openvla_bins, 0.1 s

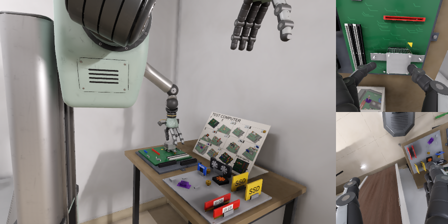R 207 -163 448, -5 98 17, -20 -18 96, 126, tips 0 -75 145, 23 74 147, 0 74 147, -23 74 147. L 17 176 1255, -3 98 18, -50 -17 85, 62, tips 0 41 145, 23 -100 131, 0 -39 146, -23 -102 130. Base. Camera 482, 5 -98 -18

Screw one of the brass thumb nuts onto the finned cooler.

128 128 128 128 128 128 255 128 128 128 128 128 128 128 128 128 128 128 128 135 129 112 127 138 130 123 128 128 128 128 127 127 128 129 128 128 128 128 128 128 128
